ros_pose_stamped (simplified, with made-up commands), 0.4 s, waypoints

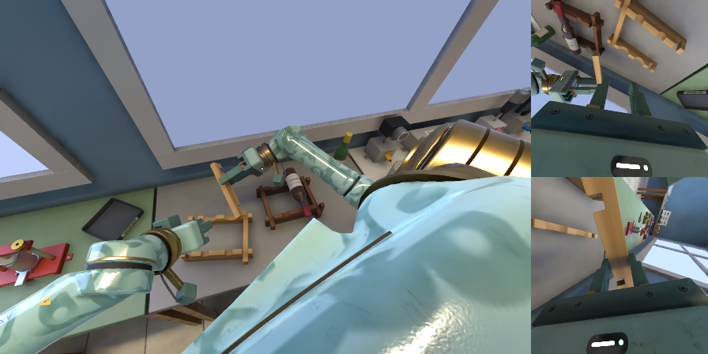R 432 -229 209, 38 81 -44, -14 52 84, 33. L 347 -87 245, 33 -55 -77, 53 78 -33, 35. Base. Head -45 52. Camera 99 -53 688, 44 -43 -79, -71 -71 0
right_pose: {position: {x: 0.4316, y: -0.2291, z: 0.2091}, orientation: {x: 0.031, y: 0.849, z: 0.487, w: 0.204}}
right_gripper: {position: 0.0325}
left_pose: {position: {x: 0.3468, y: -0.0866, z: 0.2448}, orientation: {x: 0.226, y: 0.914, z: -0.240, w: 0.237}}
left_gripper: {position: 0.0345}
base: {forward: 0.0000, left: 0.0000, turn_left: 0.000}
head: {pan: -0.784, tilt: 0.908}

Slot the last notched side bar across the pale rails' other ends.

right_pose: {position: {x: 0.4631, y: -0.1954, z: 0.2158}, orientation: {x: 0.101, y: 0.808, z: 0.532, w: 0.233}}
right_gripper: {position: 0.0013}
left_pose: {position: {x: 0.3590, y: -0.1054, z: 0.2340}, orientation: {x: 0.207, y: 0.914, z: -0.261, w: 0.230}}
base: {forward: 0.0003, left: 0.0001, turn_left: 0.001}
